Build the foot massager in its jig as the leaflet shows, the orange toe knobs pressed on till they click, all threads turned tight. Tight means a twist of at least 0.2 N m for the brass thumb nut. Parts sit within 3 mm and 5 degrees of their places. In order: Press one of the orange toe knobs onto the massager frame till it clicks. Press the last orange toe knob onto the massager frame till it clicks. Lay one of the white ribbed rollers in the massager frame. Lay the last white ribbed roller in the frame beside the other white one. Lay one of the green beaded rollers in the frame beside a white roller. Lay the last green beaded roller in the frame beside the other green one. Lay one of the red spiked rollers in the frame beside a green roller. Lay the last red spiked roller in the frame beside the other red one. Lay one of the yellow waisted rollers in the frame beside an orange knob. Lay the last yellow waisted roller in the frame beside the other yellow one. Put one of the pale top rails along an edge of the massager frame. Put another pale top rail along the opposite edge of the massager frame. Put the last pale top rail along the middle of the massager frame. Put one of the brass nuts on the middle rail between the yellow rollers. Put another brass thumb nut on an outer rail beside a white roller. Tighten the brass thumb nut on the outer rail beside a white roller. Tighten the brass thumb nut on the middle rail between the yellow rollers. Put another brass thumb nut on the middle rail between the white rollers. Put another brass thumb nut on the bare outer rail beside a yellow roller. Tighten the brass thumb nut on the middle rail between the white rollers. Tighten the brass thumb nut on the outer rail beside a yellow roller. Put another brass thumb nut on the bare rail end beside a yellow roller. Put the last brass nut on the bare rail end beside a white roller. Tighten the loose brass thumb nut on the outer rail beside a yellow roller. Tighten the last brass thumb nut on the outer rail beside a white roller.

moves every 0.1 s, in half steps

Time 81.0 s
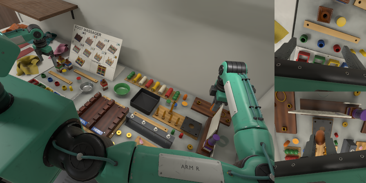C546 R596640358510599497472500404022e574594269 L357665460500600500592500462110e287618400

R367524538500492503500e503488526
R365528537498492501500e504490540
R370526536500492500500e503486549
R368528537500492500500e502482557
R368528534501492502500
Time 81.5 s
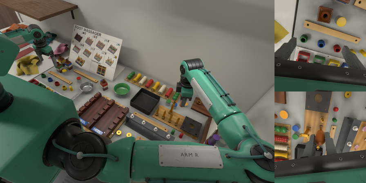C546 R562647369511599498480500402022e575590279 L357665460500600500592500462110e287618400

R370526536501492502500
R370526536500490503500
R370526536498490501500e489478601
R370528536500492500500e481476610
R371528535500492500500
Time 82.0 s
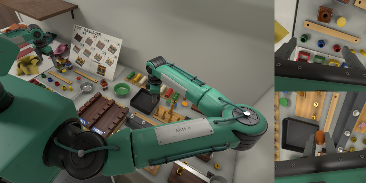C546 R528654379511599498487499401022e572585303 L357665460500600500592500462110e287618400

R368528534501492502500
R372526536501492502500
R374530535500492500500e448498624
R383536533500492500500e441502617
R392546528501492502500e439514606
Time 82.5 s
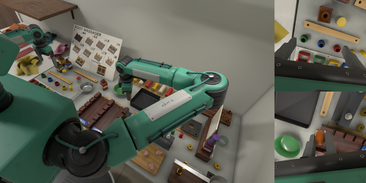C546 R495662388512599499495499400022e560584334 L357665460500600500592500462110e287618400

R421564520501494502500
R453574512
R481566502
R496548498
R500524497
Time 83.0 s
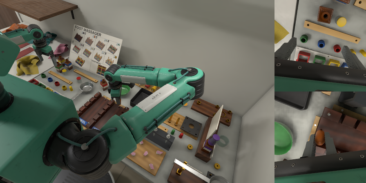C546 R483678392511599499497499400022e553593347 L357665460500600500592500462110e287618400

hold
hold
hold
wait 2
R503498497
R505500496
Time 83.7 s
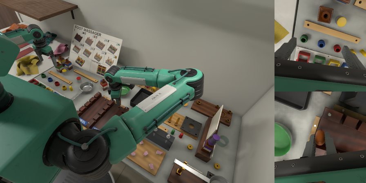C546 R483679392511599499498500400022e553594348 L357665460500600500592500462110e287618400

hold
hold
hold
R497502497
R495508497
